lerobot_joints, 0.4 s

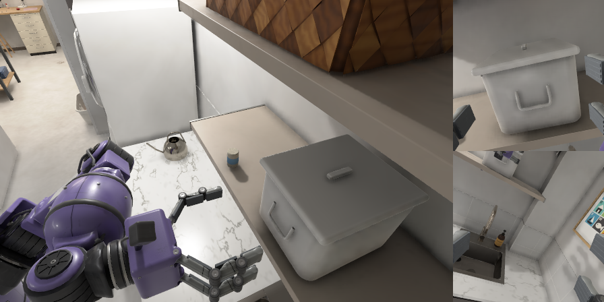R joints 47 76 72 134 -70 92 17, 297 -270 20, 83 55 -8, 55 -78 28, 128. L joints 149 61 -93 88 -141 103 78, 674 241 130, 72 69 -3, 69 -72 0, 128. Torso joints 493. Camera 733 18 476, -26 72 -65, 94 35 1
{"right_j1.pos": 47.0, "right_j2.pos": 76.2, "right_j3.pos": 71.9, "right_j4.pos": 134.0, "right_j5.pos": -69.8, "right_j6.pos": 92.0, "right_j7.pos": 16.7, "right_grip.pos": 100, "left_j1.pos": 148.8, "left_j2.pos": 61.2, "left_j3.pos": -92.5, "left_j4.pos": 88.0, "left_j5.pos": -141.4, "left_j6.pos": 102.7, "left_j7.pos": 78.0, "left_grip.pos": 100, "t1.pos": 493.2}

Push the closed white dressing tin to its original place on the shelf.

{"done": true}
